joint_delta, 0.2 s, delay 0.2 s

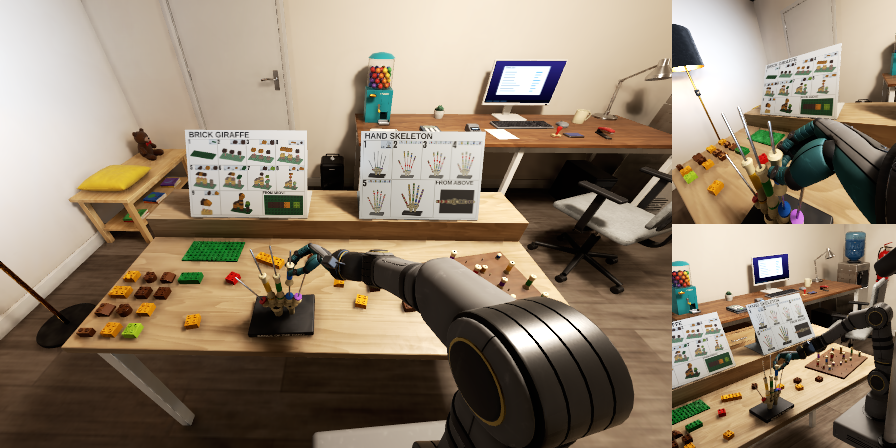R joints 3 2 12 128 100 43 -58, 447 225 956, -8 85 -52, 99 13 6, 8, tips 13 28 104, 20 49 106, 5 48 105. Torso joints 431. Base. Camera 25 152 1415, 78 -6 -62, -7 -100 0

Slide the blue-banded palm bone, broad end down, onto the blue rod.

R493582504521608516353492t500506499i499497499m500498499 B500500500
